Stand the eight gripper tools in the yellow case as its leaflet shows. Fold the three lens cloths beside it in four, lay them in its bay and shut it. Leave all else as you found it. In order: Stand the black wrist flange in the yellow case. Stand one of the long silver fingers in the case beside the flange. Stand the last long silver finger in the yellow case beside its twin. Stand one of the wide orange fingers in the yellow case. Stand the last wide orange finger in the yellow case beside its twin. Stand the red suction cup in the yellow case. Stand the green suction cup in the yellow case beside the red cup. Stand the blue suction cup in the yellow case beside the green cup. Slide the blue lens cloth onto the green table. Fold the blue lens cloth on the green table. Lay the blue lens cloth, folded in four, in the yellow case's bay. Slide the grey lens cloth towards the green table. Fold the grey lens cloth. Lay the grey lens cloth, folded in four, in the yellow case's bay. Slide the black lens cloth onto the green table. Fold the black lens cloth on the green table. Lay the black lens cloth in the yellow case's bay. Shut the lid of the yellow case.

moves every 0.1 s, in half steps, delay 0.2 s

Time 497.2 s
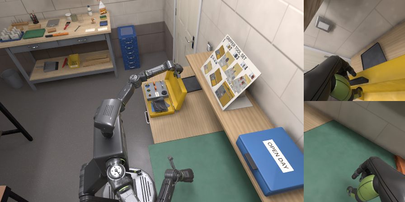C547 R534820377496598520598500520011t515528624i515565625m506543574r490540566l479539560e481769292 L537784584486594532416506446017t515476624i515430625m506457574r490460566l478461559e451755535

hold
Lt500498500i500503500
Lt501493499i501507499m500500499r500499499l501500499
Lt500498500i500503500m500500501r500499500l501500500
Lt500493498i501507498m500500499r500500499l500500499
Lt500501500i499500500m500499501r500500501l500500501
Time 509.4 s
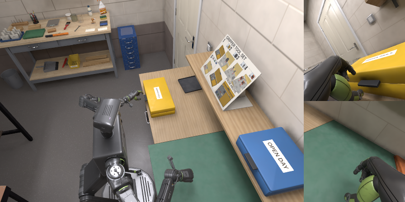C547 R534820377497598520598499519036t515511624i515582625m506543574r490540566l479539560e481769292 L454828568555573541456566439028t515483624i515423626m506457574r490460566l478461560e352776512

Rt500495500i500505500 L499456501496502510500t500505500i500495500
L503456503496504510500t500506500i500494500
Rt500495500i500505500 L507456504496504510500
Ri500503500 L510456504497504511500t500506500i500494500
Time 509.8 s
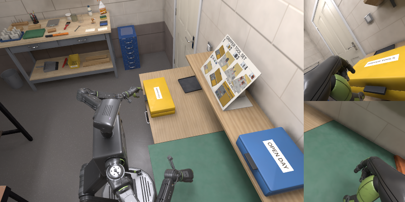C547 R534820377497598520598499519044t515506625i515588625m506543574r490540566l479539560e481769292 L453819568550579536449561439037t515489624i515417626m506457574r490460566l478461560e353762514

Rt500495500i500504500 L510456504497504511500t500505500i500495500
Ri500503500 L510456504496502510500t500507500i500494500
Rt500495500i500505500 L510456504496502510500t500506500i500494500
L511456506496504510500t500506500i500494500
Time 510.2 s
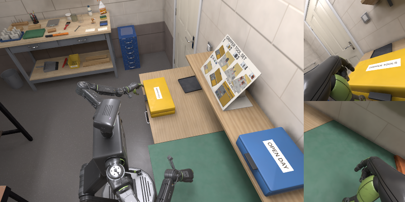C547 R534820377497598520598499519052t515501625i515593626m506543574r490540566l479539560e481769292 L455810569544584532443554438048t515496625i515410626m506457574r490460566l478461560e357747516

Rt500495500i500504500 L513456504498504510500t500506500i500494500
Rt500497500 L514456503498504510500t500506500i500495500
Rt500496500i500504500 L514458503498504510500t500506500i500495500
L514458503498504510500t500505499i500496499
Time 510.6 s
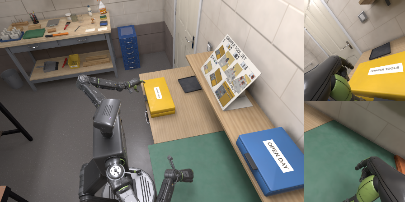C547 R534820377497598520598499519061t515495625i515598625m506543574r490540566l479539560e481769292 L457801570538588529437548438060t515504624i515402626m506457574r490460566l478461560e363732515

Rt500496499i500504499 L516458502498504510500t501505499i501495499
L513462502498504510500
Rt500496499i500504499 L511468500498502507500t500503499
Rt500497499 L508476500500502506500i500498499
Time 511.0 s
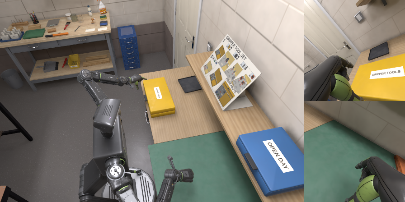C547 R534820377497598520598499519067t515491624i515603625m506543574r490540566l479539560e481769292 L460793571532591527432542440069t515511624i515396624m506457574r490460566l478461560e371719513

L506484500
L503492500
L500496500500500500500
hold
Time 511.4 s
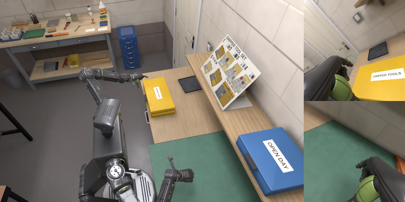C547 R534820377497598520598499519071t515488623i515604624m506543574r490540566l479539560e481769292 L461789571530592526430540440072t515513623i516394623m506457574r490460566l478461560e375714511

hold
hold
hold
R501500499
R503500497
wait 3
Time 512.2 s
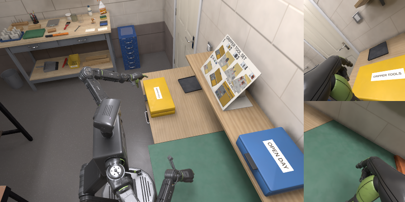C547 R535820377497598520598499519071t515488623i515604624m506543574r490540566l479539560e481769292 L461789571530592526430540440072t515513623i516394623m506457574r490460566l478461560e375714511

hold
hold
hold
hold
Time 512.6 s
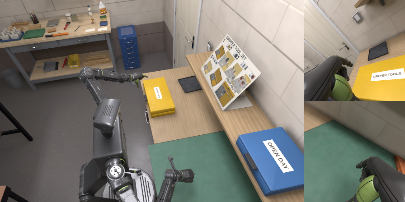C547 R535820377497598520598499519071t515488623i515604624m506543574r490540566l479539560e481769292 L461789571530592526430540440072t515513623i516394623m506457574r490460566l478461560e375714511

hold
hold
hold
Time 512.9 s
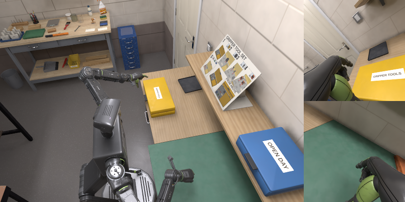C547 R535820377497598520598499519071t515488623i515604624m506543574r490540566l479539560e481769292 L461789571530592526430540440072t515513623i516394623m506457574r490460566l478461560e375714511

hold
hold
hold
hold
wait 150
done
